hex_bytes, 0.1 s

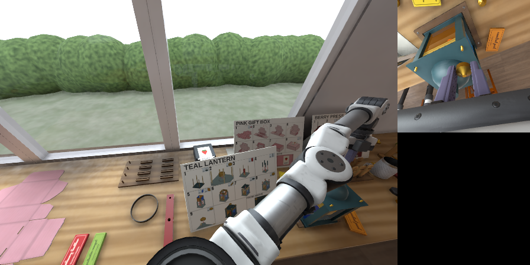R 568 427 335, -2 96 -29, 100 0 -10, 24. Base. Head -7 39. Camera 673, 0 63 78, 100 0 0

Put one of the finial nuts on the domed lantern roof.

832807875800800800FFA800800800800800
